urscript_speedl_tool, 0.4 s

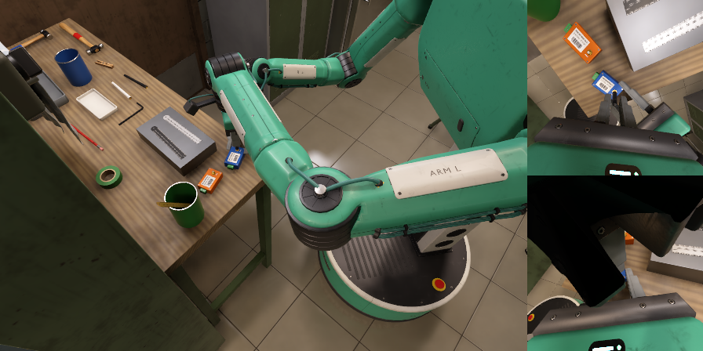R -86 703 559, -23 61 -75, -95 1 30, 39. L -90 655 552, -1 100 -1, -21 1 98, 16. Base. Camera 722, -2 83 55, 100 2 0

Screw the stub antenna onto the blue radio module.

speedl(in_tool([0.000, 0.000, 0.000, 0.00, 0.00, 0.00]), a=5) # right
rq_move(186) # right
speedl(in_tool([-0.002, 0.000, 0.000, -0.02, 0.00, -1.78]), a=5) # left
rq_move(254) # left
set_base([0.000, 0.000, 0.000])
